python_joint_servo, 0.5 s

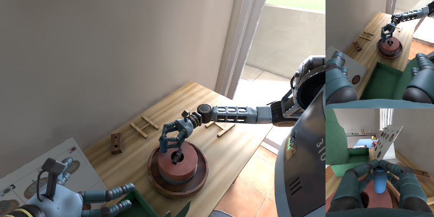R joints -10 29 -11 99 114 -45 -4, 457 -116 170, 50 86 -11, 86 -51 0, 0, tips 19 -9 128, 19 5 127, -19 22 131, -19 -22 131. L joints 70 68 -64 101 128 -70 29, 475 178 375, 5 -79 -61, -100 -6 0, 112, tips 19 81 122, 19 -81 122, -19 -81 122, -19 81 122. Torso joints 771. Base. Camera 264 261 737, 34 -65 -68, -90 -43 -3
right.servo_j([-0.177, 0.513, -0.188, 1.731, 1.992, -0.791, -0.063])
right.gripper.move(0.000)
right.move_thumb(0.019, -0.009, 0.128)
right.move_index(0.019, 0.005, 0.127)
right.move_middle(-0.019, 0.022, 0.131)
right.move_ring(-0.019, -0.022, 0.131)
left.servo_j([1.217, 1.188, -1.115, 1.761, 2.237, -1.213, 0.513])
left.gripper.move(0.112)
left.move_thumb(0.019, 0.081, 0.122)
left.move_index(0.019, -0.081, 0.122)
left.move_middle(-0.019, -0.081, 0.122)
left.move_ring(-0.019, 0.081, 0.122)
torso.move(0.771)
base.move(0.000, 0.000, 0.000)

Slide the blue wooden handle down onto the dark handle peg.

right.servo_j([-0.171, 0.505, -0.185, 1.722, 1.989, -0.797, -0.072])
right.move_index(0.019, 0.005, 0.126)
right.move_middle(-0.019, 0.008, 0.127)
right.move_ring(-0.019, -0.007, 0.127)
left.servo_j([1.221, 1.182, -1.115, 1.755, 2.237, -1.218, 0.516])
left.move_index(0.019, -0.080, 0.122)
left.move_middle(-0.019, -0.080, 0.122)
left.move_ring(-0.019, 0.081, 0.121)
torso.move(0.770)
